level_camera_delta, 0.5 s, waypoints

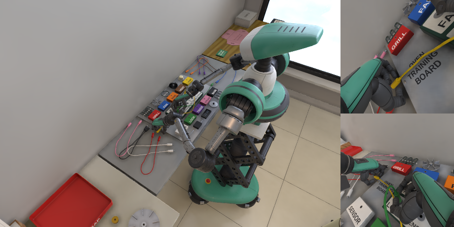R 54 1071 962, -15 65 -75, -97 4 22, 2, tips 19 35 107, 18 59 107, 6 45 62, -10 43 56, -22 42 51. L -67 1119 845, -14 97 -18, 78 0 -63, 14, tips 17 -27 106, 17 -68 108, 6 -43 74, -10 -40 66, -21 -39 60. Base. Camera 1942, 0 75 67, 100 0 0

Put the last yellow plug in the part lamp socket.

R503507502512500497498t500511495i502490494m500500500r500500500l501500500 L500499501500500500492t500495500i501506500m500500500r500500499l500500500 B500500500
